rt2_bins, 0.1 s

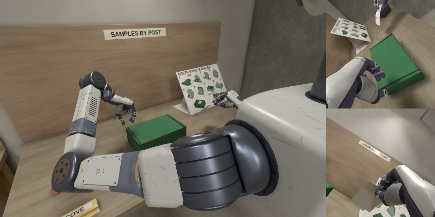R 542 -126 176, 79 44 -43, 39 20 90, 0, tips 15 43 123, 20 53 125, 4 53 125, -12 48 120, -28 50 109. L 559 317 155, 1 0 -100, -32 95 0, 24, tips 15 -27 125, 24 -67 125, 6 -66 125, -10 -40 66, -21 -39 60. Base. Camera -99 332 508, 87 -25 -43, -29 -96 -5

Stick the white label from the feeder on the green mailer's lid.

0 129 147 128 128 128 125 255 128 128 128 128 128 128 128 128 128 128 128 128 128 128 128 128 128 128 128 128 128 191 128 128 128 128 128 128 128 128 128 128 128 128 128 128 128 128 128 128
